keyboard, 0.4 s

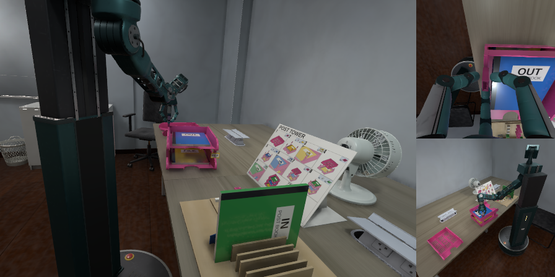R -216 260 1253, 0 100 -4, 94 -1 -34, 25, tips 0 -22 151, 16 9 151, -18 11 153. Base. Camera 1211, 2 27 96, 100 -7 0

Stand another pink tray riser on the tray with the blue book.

> z7 thumb 0 -1 2 index 2 1 1 middle 0 0 1
